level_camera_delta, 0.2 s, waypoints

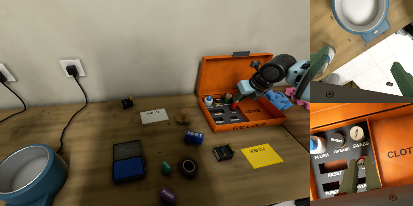R 372 410 466, -4 93 37, 99 -1 14, 13. L -409 260 83, 0 100 0, 76 0 -65, 110. Base. Head -9 43. Camera 1311, 0 68 73, 100 0 0

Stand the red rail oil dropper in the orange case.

R500502500500500500498 L501500501501501500500 B500500500 E500501
